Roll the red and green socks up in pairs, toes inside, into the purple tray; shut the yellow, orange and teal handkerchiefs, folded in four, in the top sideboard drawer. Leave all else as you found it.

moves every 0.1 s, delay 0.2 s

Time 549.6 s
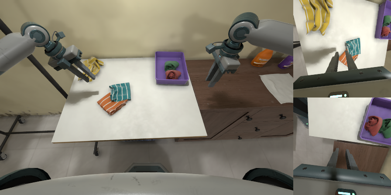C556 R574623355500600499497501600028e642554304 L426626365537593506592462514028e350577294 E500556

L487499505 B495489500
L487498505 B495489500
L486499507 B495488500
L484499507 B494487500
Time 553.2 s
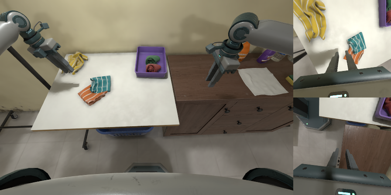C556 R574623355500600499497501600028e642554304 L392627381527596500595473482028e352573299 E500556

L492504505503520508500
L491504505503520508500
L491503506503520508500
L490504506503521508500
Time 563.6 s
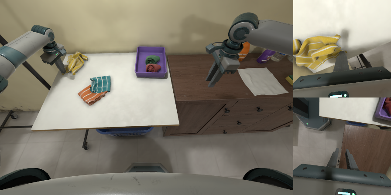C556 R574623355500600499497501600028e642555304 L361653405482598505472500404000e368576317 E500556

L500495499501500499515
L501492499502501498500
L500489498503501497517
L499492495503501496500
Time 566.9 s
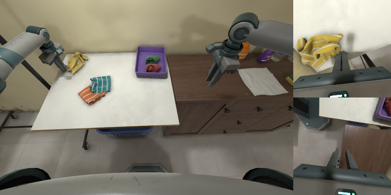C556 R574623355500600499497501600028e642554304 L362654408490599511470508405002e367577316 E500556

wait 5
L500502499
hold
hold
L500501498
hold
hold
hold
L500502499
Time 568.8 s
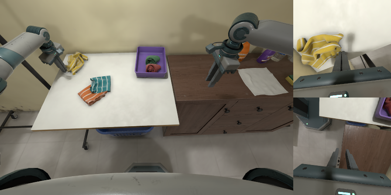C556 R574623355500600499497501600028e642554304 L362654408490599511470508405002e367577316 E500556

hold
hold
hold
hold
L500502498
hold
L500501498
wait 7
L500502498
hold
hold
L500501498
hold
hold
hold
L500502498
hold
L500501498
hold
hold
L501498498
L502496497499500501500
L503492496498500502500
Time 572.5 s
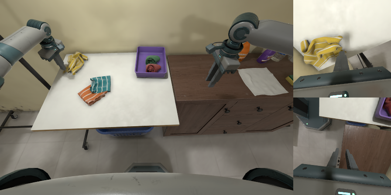C556 R574623355500600499497501600028e642554304 L365647406486599506470502405000e367574317 E500556

hold
L502497498501496500500
L504495498501492499514
L506494497501486499507
L508492497500482499496
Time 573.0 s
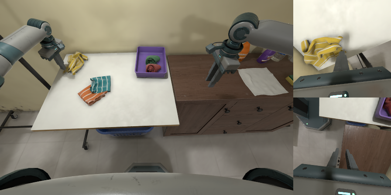C556 R574623355500600499497501600028e642554304 L365646406486599506476502403014e367574317 E500556

L509492498501480499500
L508492498501479499504
L507493497501478499500
L506493497501478499500
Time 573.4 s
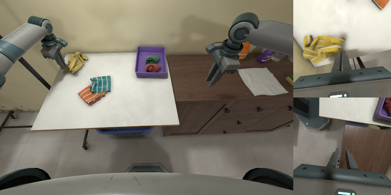C556 R574623355500600499497501600028e642554304 L368644406486599504496503400009e368573318 E500556

L505494497500478499500
L505494497501479499505
L504495497501479499500
L503496497501478499500
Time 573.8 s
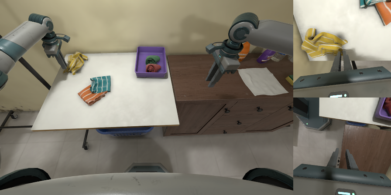C556 R574623355500600499497501600028e642554304 L370642405487599501523504403014e370573319 E500556

L502497498500478498500
L502498498500478498504
L501499498501479499500e506498505
L500499498501479499500
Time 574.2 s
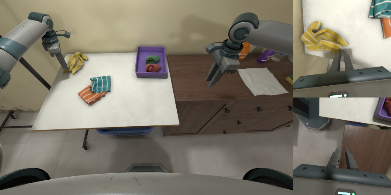C556 R574623355500600499497501600028e642554304 L371641405489599498551504414018e371574320 E500556

L498499498501478499500
L498500499501478499505
L497501499501478499500
L496501498501479499500
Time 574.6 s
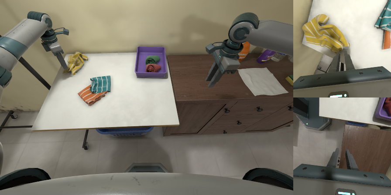C556 R574623355500600499497501600028e642554304 L370641405491600497569504428023e372573321 E500556

L494501498501479499500
L494501498501478499504
L494502498501478499500
L493503498501478499500
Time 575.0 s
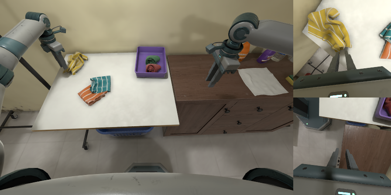C556 R574623355500600499497501600028e642554304 L368642404493600496586504449027e373574322 E500556

L493503499501479499500
L493504499501479499503
L492508499501479499500
L491513498501480499500
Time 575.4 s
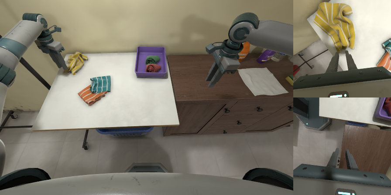C556 R574623355500600499497501600028e642554304 L366644404496600495596503473030e374574322 E500556

L492517498501484499500
L494517498500489499500
L496512499500494500500
hold
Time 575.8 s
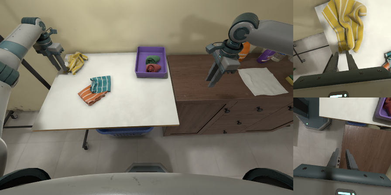C556 R574623355500600499497501600028e642554304 L363649404498600495600501493030e376576323 E500556

hold
hold
hold
hold
L501499498
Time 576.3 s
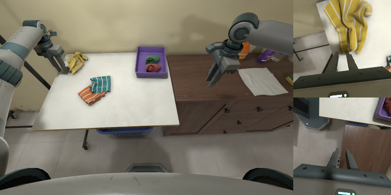C556 R574623355500600499497501600028e642554304 L362651405498600495600502495030e377577324 E500556

hold
L501500498
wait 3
L500500498
hold
hold
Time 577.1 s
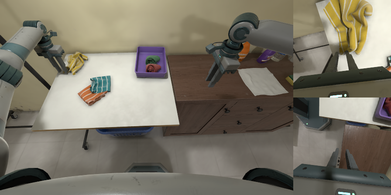C556 R574623355500600499497501600028e642554304 L362651404498600495600502495030e377577323 E500556

hold
L501499498
L501500498
L501500498500500500490
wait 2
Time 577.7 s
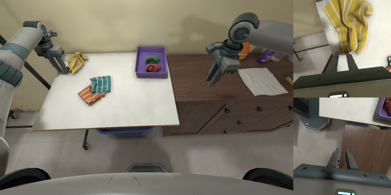C556 R574623355500600499497501600028e642554304 L362652404498600495600502495030e377577323 E500556

hold
L501499499501500500490
hold
L501499498
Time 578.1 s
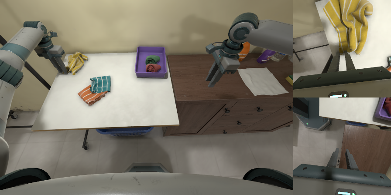C556 R574623355500600499497501600028e642554304 L362652404498600495600502495010e377577323 E500556

L501499498
L501500498500500500489
hold
hold
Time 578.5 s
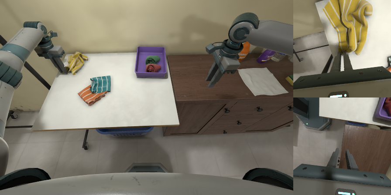C556 R574623355500600499497501600028e642554304 L363652404498600495600502495000e376578323 E500556

hold
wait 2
L500496498500500500514
L500494498500500500531
L500493499
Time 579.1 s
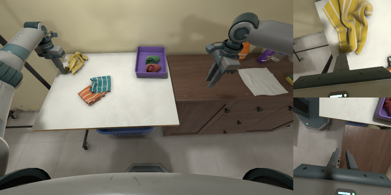C556 R574623355500600499497501600028e642554304 L363652404498600495600502495002e377578323 E500556

L500496500
L500500500
L500504500
L500506499
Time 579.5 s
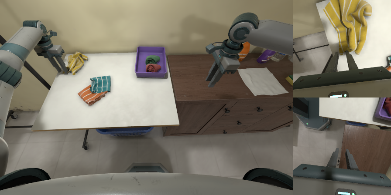C556 R574623355500600499497501600028e642554304 L362651405498600495600502495031e377577324 E500556

L500507499
hold
L500502498
hold
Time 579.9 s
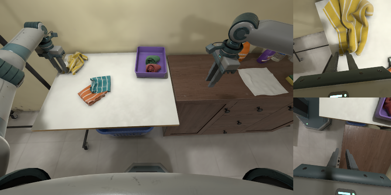C556 R574623355500600499497501600028e642554304 L362653405498600495600502495031e378578324 E500556

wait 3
L500501498
hold
hold
L500502498500500500491
L498502498
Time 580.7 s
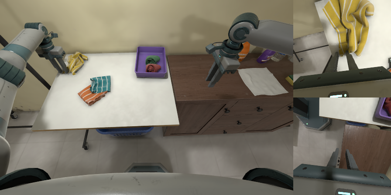C556 R574623355500600499497501600028e642554304 L362654405498600495600501495031e378578324 E500556

hold
hold
L498501497
hold
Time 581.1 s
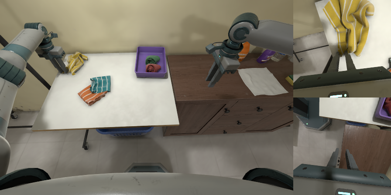C556 R574623355500600499497501600028e641554304 L362654405499600496600501495022e378578325 E500556

L499502497
hold
hold
hold
L499501498499500500492
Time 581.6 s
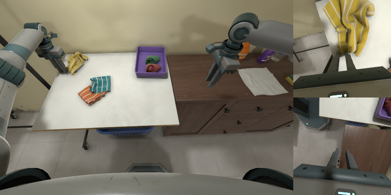C556 R574623355500600499497501600028e642555304 L362654405499600496600501495022e378578324 E500556

hold
hold
L500502497500499501500
L500502497500499501494
hold
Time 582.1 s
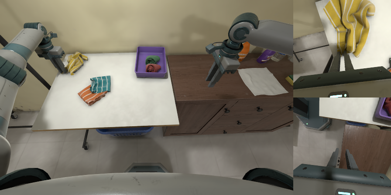C556 R574623355500600499497501600028e642555304 L361654405499600495600501495014e379577325 E500556

hold
L500501498
L500502498500500500495
hold
L499502497
